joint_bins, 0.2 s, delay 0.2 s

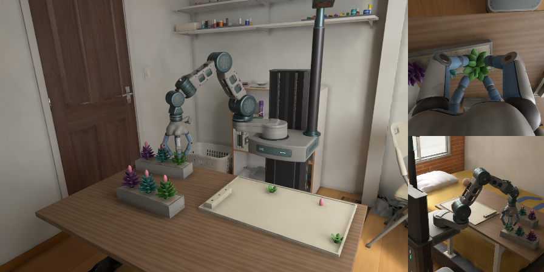R joints 76 -52 24 104 2 52 -69, 453 -326 115, 0 -2 -100, 73 69 -1, 50, tips 0 -34 158, 36 0 158, 0 35 158, -35 0 158. Torso joints 585. Base. Camera 1450 539 601, -78 -55 -30, -57 82 -4

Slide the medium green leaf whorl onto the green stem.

128 128 129 128 128 127 128 56 128 128 128 128 128 128 128 129 128 127 128 128 128 128 128 128
